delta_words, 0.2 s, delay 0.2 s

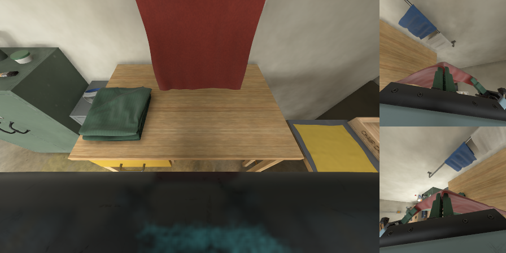R 102 -121 351, -52 45 73, 74 66 13, 4. L -109 -117 344, 52 46 72, 75 -66 -13, 3. Base. Head 0 57. Camera 1352, 0 84 54, 100 0 0

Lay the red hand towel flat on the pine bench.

R right 10 down 62 near 33 tipnear 12 close 2 L right 10 down 61 near 33 tipnear 12 close 2 B500500500
